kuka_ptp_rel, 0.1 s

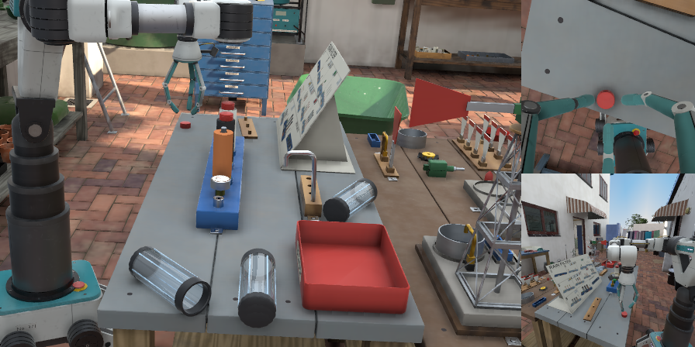R joints 96 14 -93 97 -90 87 26, 444 90 58, 0 0 -100, -55 -84 1, 44, tips 0 -28 200, 24 14 199, -24 14 199. Torso joints 282. Base. Camera -128 -1680 574, 40 85 -36, 91 -40 6

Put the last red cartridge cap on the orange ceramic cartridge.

; hold
